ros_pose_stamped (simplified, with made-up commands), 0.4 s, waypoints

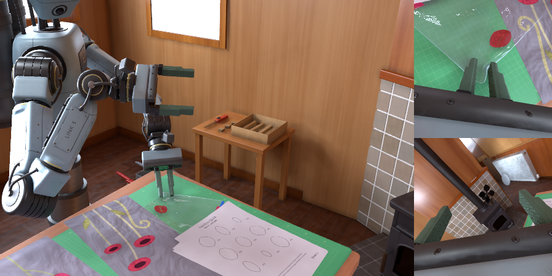R 397 -443 352, 99 -9 -7, -11 -89 -44, 110. L 341 -331 19, 6 -71 -70, -100 -7 -1, 19. Camera 311 -1371 661, 13 90 -42, 99 -13 1
right_pose: {position: {x: 0.3972, y: -0.4427, z: 0.3518}, orientation: {x: -0.705, y: 0.196, z: -0.671, w: 0.124}}
right_gripper: {position: 0.1100}
left_pose: {position: {x: 0.3409, y: -0.3313, z: 0.0190}, orientation: {x: 0.672, y: -0.630, z: 0.289, w: 0.260}}
left_gripper: {position: 0.0189}

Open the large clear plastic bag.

right_pose: {position: {x: 0.3973, y: -0.4430, z: 0.3517}, orientation: {x: -0.705, y: 0.196, z: -0.671, w: 0.124}}
left_pose: {position: {x: 0.3406, y: -0.3301, z: 0.0152}, orientation: {x: 0.674, y: -0.632, z: 0.280, w: 0.262}}
left_gripper: {position: 0.0048}
